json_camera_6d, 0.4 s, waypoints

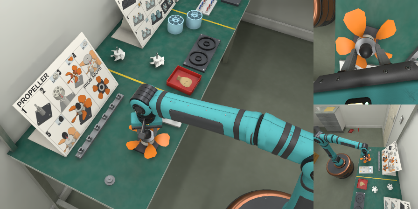R -37 112 1179, 0 57 82, -100 6 -4, 48. Camera 1920, 2 -58 -81
{"arm": {"position": [-0.037, 0.112, 1.179], "rotation": [0.069, 0.817, -0.572, -0.998, 0.056, -0.040], "gripper": 0.048}}

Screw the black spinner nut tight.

{"arm": {"position": [-0.037, 0.112, 1.180], "rotation": [0.627, 0.640, -0.445, -0.779, 0.512, -0.361], "gripper": 0.048}}
